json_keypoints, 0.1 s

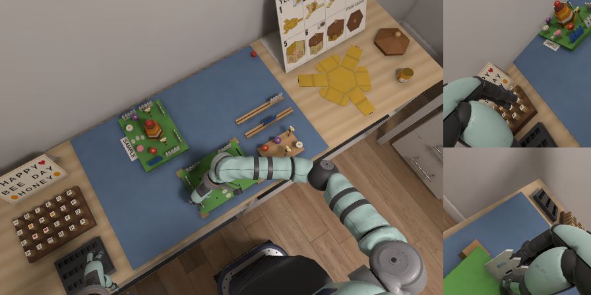R 486 57 45, 1 10 -99, -5 99 10, 0, tips 12 34 104, 19 45 105, 4 44 105. L 419 354 251, 0 0 -100, -100 0 0, 81, tips 13 10 103, 18 -89 104, 3 -89 105. Base. Camera 304 80 1098, 27 -17 -95, -52 -85 0
{"right": {"points": [484.8, 44.6, 164.2, 486.2, 47.0, 43.8, 485.1, 66.9, 45.9], "thumb": [11.9, 33.8, 104.0], "index": [18.8, 45.0, 104.9], "middle": [4.4, 44.3, 105.3]}, "left": {"points": [419.0, 353.8, 370.7, 368.5, 353.4, 250.7, 469.1, 353.7, 250.6], "thumb": [12.7, 10.3, 103.3], "index": [17.8, -89.0, 104.3], "middle": [3.4, -89.5, 105.3]}, "base": [0.0, 0.0, 0.000]}

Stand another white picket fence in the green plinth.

{"right": {"points": [485.2, 44.6, 160.6, 486.7, 47.0, 40.3, 485.6, 66.9, 42.3], "thumb": [12.8, 46.2, 99.0], "index": [17.8, 38.4, 102.3], "middle": [4.3, 37.9, 102.3]}, "left": {"points": [418.7, 353.5, 370.9, 368.3, 353.2, 250.9, 468.9, 353.4, 250.8]}, "base": [-0.1, 0.0, 0.000]}
